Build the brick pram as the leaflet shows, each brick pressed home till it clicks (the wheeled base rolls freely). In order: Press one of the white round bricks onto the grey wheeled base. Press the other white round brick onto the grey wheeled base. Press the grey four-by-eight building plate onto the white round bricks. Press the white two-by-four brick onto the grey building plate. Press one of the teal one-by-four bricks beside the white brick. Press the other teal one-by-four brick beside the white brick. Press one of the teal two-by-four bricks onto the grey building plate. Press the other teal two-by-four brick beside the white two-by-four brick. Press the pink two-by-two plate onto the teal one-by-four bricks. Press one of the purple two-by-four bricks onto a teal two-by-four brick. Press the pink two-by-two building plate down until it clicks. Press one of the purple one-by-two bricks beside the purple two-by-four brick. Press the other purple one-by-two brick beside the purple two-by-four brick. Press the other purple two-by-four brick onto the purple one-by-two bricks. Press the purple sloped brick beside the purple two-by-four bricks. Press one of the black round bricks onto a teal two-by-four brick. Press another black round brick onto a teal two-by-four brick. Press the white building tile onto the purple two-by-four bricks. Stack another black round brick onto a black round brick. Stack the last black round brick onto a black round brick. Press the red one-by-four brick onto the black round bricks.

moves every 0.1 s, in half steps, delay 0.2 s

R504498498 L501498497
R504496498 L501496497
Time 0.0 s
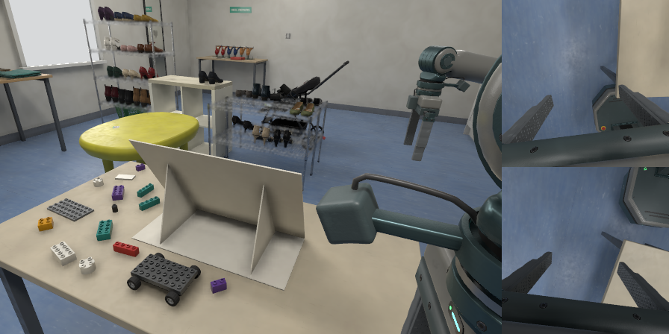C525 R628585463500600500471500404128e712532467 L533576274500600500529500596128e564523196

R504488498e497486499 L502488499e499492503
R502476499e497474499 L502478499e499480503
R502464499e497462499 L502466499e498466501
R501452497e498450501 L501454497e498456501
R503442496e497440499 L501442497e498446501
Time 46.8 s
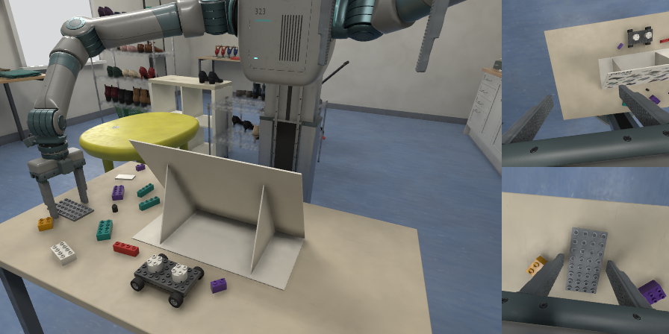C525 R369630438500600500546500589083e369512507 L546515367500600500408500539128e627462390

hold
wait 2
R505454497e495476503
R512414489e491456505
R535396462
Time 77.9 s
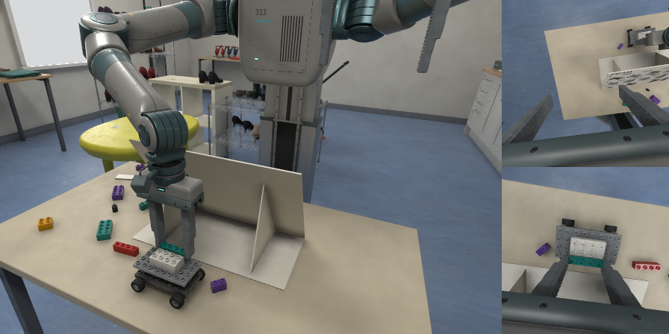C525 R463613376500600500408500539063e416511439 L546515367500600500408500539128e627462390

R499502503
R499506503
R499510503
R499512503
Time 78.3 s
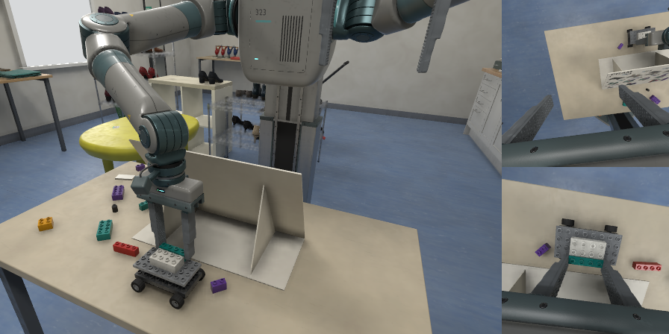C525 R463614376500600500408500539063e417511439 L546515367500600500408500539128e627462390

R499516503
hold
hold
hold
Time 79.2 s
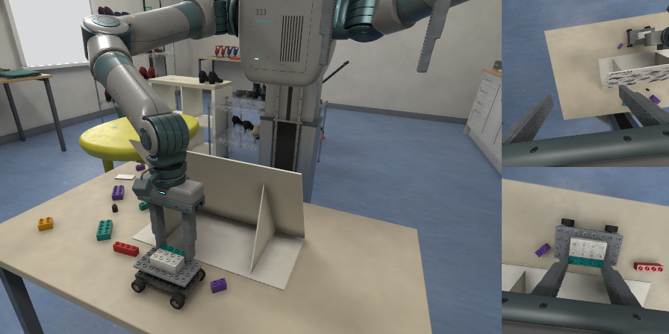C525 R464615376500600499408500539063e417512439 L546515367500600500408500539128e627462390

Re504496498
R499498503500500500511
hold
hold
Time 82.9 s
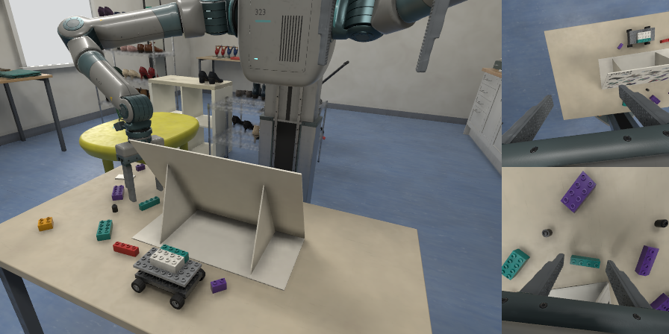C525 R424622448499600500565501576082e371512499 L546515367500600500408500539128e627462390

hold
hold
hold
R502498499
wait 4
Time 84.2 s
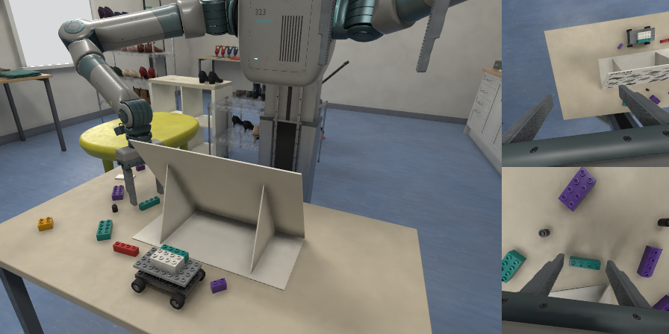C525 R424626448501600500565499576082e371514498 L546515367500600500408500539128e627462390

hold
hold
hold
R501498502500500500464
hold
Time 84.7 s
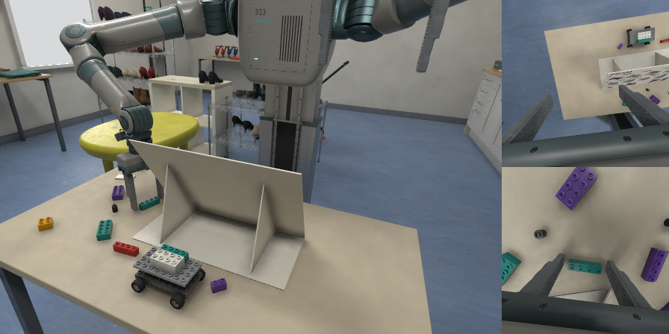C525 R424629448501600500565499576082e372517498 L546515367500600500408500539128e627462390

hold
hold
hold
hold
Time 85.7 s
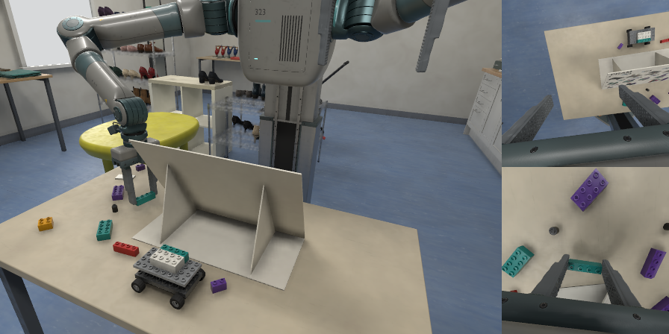C525 R422621443501600500558499581063e371511497 L546515367500600500408500539128e627462390

R429456374498436501500
R438458372498432501500
R460458368496426502500e539482413
R488462367498422501500e548488404
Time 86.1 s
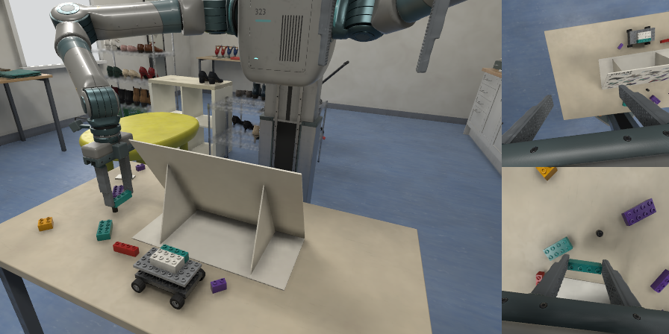C525 R411612425501600501530499595063e373503489 L546515367500600500408500539128e627462390

R530466368498420501500e561492391
R563472376498420501500e569500389
R591476387498422501500e578504389
R606482399498426501500e583506393
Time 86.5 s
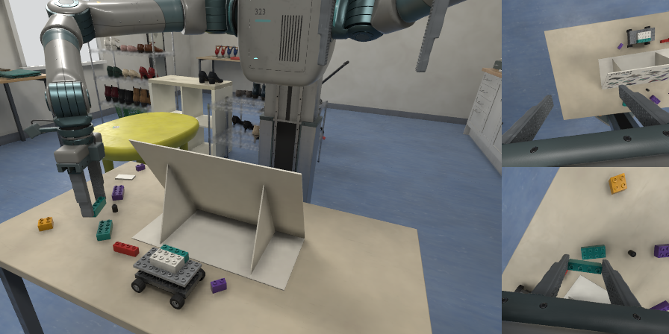C525 R406607407501600501495499600063e379501475 L546515367500600500408500539128e627462390

R617484407498430501500
R622486413498434501500
R623486415498434501500
R623488415498436501500e603514412
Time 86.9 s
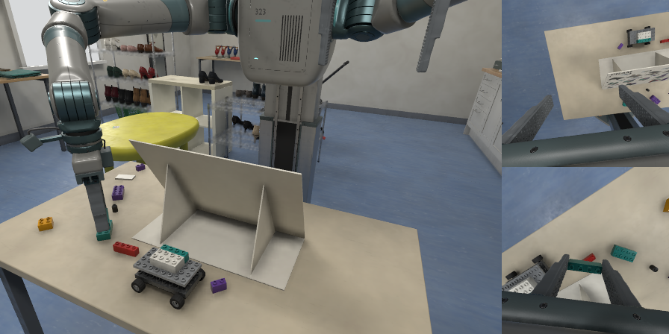C525 R422604387500600501450500587063e392501458 L546515367500600500408500539128e627462390

R623488415497434499500e610512413
R619490417497436499500
R605508429497446499500
R582528445498458501500
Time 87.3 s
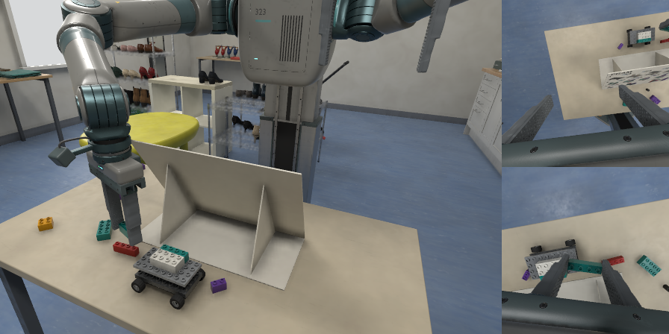C525 R442602373500600501423499563063e407503444 L546515367500600500408500539128e627462390

R549536468498474501500
R524530486
R505516497
R501508502
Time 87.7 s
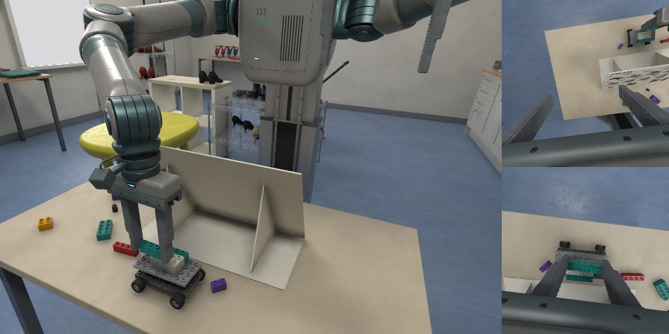C525 R456604363500600500409500542063e422507435 L546515367500600500408500539128e627462390

hold
hold
hold
hold
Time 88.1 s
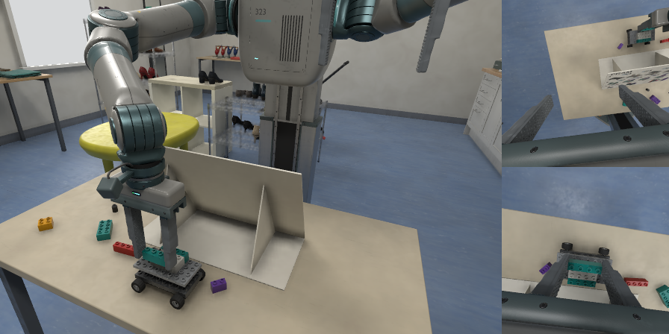C525 R458607362500600500408500539063e424509435 L546515367500600500408500539128e627462390

hold
hold
R496496504
hold
hold
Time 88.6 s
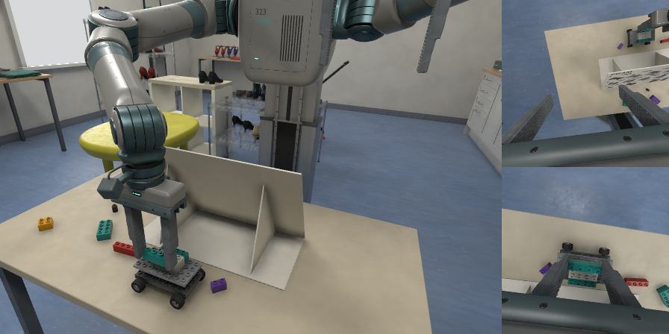C525 R458607362500600500408500539063e424509434 L546515367500600500408500539128e627462390

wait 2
R501512502502500499500
R501526502501498497500
R503534505
R501530506
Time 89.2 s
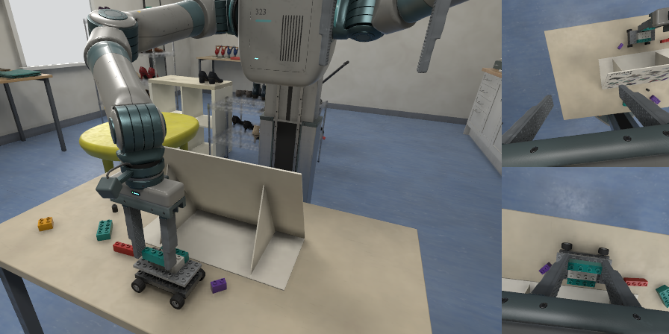C525 R457607362500600500408500539063e424509435 L546515367500600500408500539128e627462390

R501522506500500500500
R500512504
R500508504
R500506504
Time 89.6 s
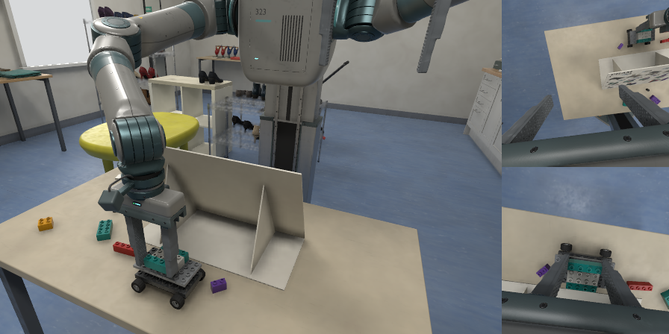C525 R458613362501600500408501538063e425513435 L546515367500600500408500539128e627462390

R499508503
R499510503
R499512503
R499516503
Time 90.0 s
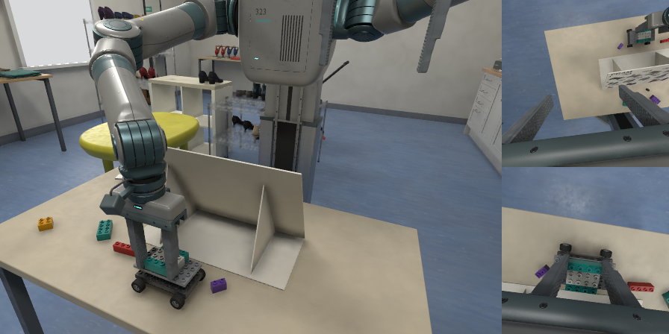C525 R458614362500600500408500538063e426514435 L546515367500600500408500539128e627462390

hold
hold
hold
R498510505
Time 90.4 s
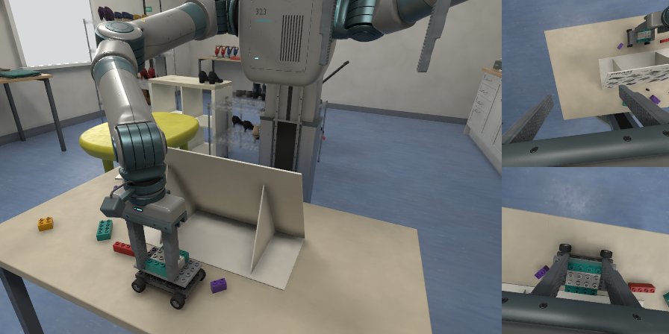C525 R458615362501600501408500538063e427515434 L546515367500600500408500539128e627462390

hold
hold
R497504504e505500497
R499498503
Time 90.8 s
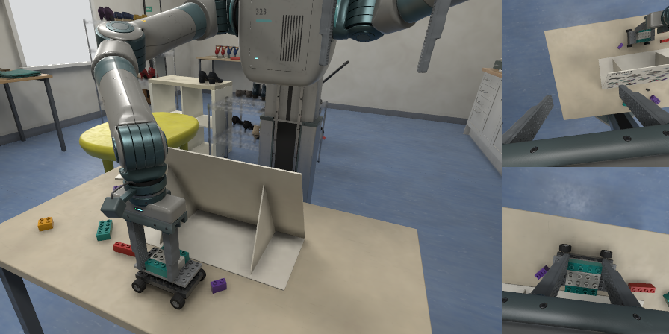C525 R458615362500600501408500538063e427515434 L546515367500600500408500539128e627462390

hold
R501496502500500500511
hold
hold
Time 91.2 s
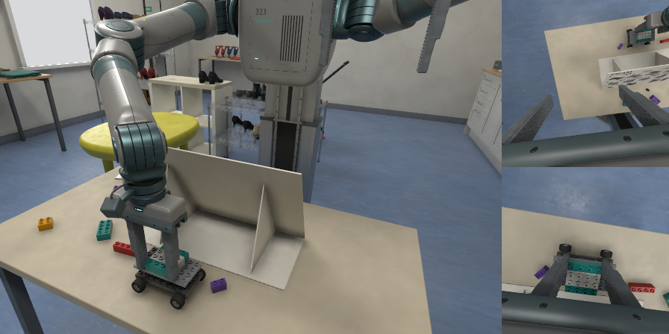C525 R458615362500600501408500538063e427514434 L546515367500600500408500539128e627462390

hold
R500494504
R500480504
R496460504
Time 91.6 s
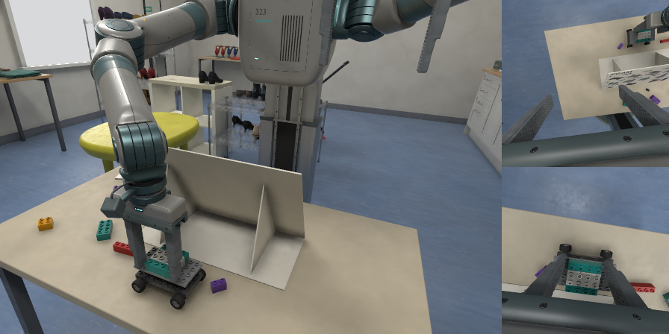C525 R458615362500600501408500538074e427514434 L546515367500600500408500539128e627462390

R476438514500508500500
R452426524500516500508
R421444543500526500500e422458537
R397472554500534500500e414472548
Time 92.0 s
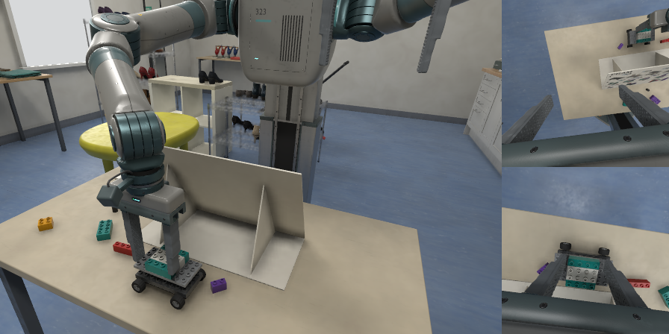C525 R457609363500600501408500540074e424511435 L546515367500600500408500539128e627462390

R382500564500540500500e411488559
R380512568500542500500e414496564
R384520577500542500500e415502570
R391524587500542500500e416504574
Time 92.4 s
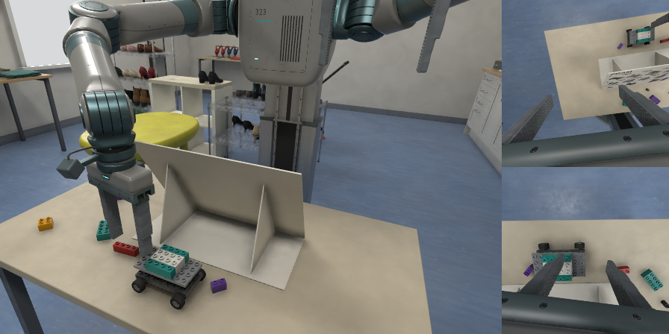C525 R441604370500600500417500556082e411505442 L546515367500600500408500539128e627462390

R401526597500544500500e417504580
R409528604500544500500e420504585
R420528612500544500500e425506587
R430530618500542500500e428506593
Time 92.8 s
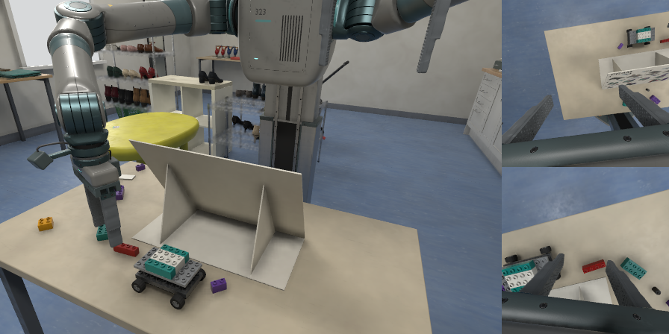C525 R426608381500600500430500572082e396504454 L546515367500600500408500539128e627462390

R436532622500542500500e433506594
R442534619500540500500
R452546600500534500500
R466556575502524499500
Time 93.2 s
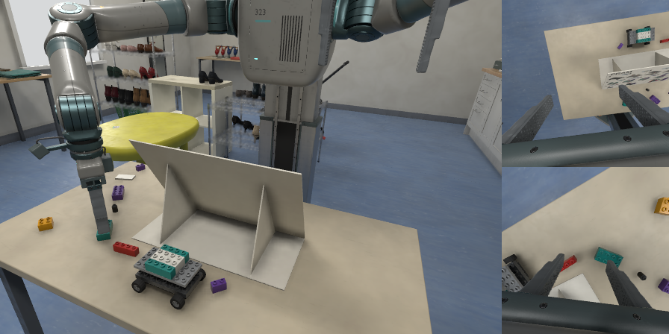C525 R412613402500600500452500588082e384505469 L546515367500600500408500539128e627462390

R481548546502514499500
hold
R497510508
hold
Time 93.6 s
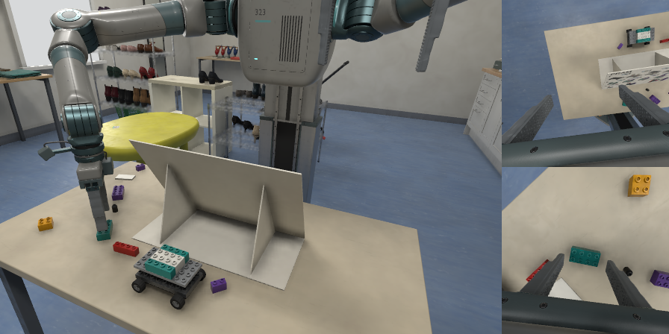C525 R406621413500600500464500593082e378508479 L546515367500600500408500539128e627462390

hold
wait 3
R504498500
hold
hold
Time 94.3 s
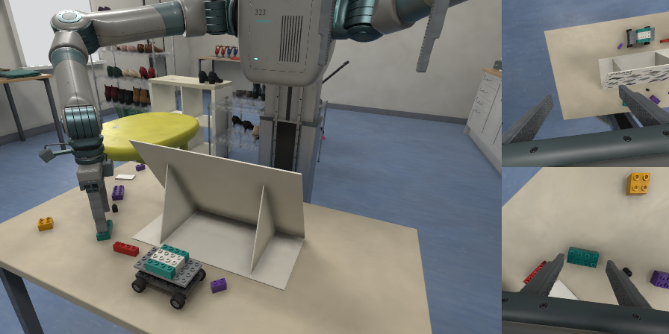C525 R406622414500600500464500593082e378509480 L546515367500600500408500539128e627462390

hold
hold
R503526496500506500500
R504548494500512500500
R504552494
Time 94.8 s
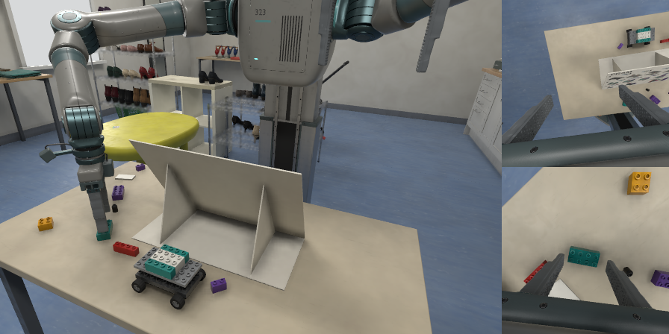C525 R407622413500600500464500593082e378509480 L546515367500600500408500539128e627462390

R500534496498508501500
hold
hold
hold
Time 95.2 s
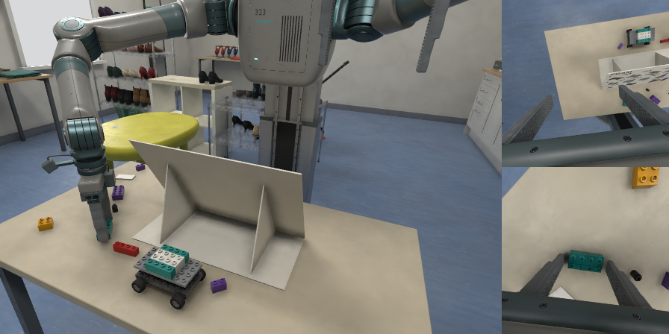C525 R407629412501600500469500595082e380513478 L546515367500600500408500539128e627462390

hold
R501500502500500500464
hold
hold
